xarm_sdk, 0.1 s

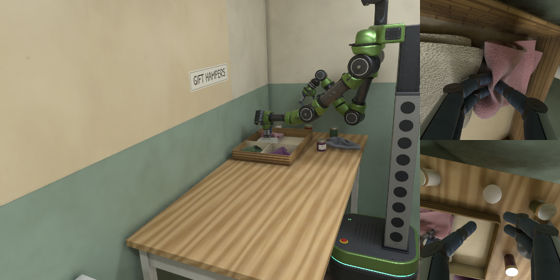R 462 -281 978, 5 1 -100, -96 -28 -5, 42, tips 0 -30 145, 12 29 147, -12 29 147. L 680 -94 824, 0 -43 -90, 0 -90 43, 4, tips 0 16 146, 12 -5 147, -12 -5 147. Base. Camera -62 2010 1500, 48 -83 -29, -87 -48 -8
right.set_servo_cartesian([461.9, -281.2, 977.9, -177.0, -0.1, -73.9])
right.set_gripper_position(286)
right.move_thumb(0.0, -30.3, 145.2)
right.move_index(11.5, 29.1, 146.8)
right.move_middle(-11.5, 29.4, 146.9)
left.set_servo_cartesian([680.4, -94.5, 824.2, 154.3, -0.1, 0.2])
left.set_gripper_position(24)
left.move_thumb(0.0, 15.5, 145.9)
left.move_index(11.5, -5.3, 146.8)
left.move_middle(-11.5, -5.0, 147.3)
base.move(0.0, 0.0, 0.0)

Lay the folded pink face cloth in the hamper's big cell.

right.set_servo_cartesian([461.8, -281.4, 977.9, -177.0, -0.1, -73.9])
right.set_gripper_position(283)
right.move_thumb(0.0, -30.5, 145.2)
right.move_index(11.5, 28.3, 146.0)
right.move_middle(-11.5, 29.3, 146.4)
left.set_servo_cartesian([680.7, -88.4, 815.6, 158.2, -0.3, 0.2])
left.set_gripper_position(0)
left.move_thumb(0.0, -3.1, 138.0)
left.move_index(11.5, 8.2, 140.2)
left.move_middle(-11.5, 10.2, 139.8)
base.move(-0.1, 0.2, 0.0)
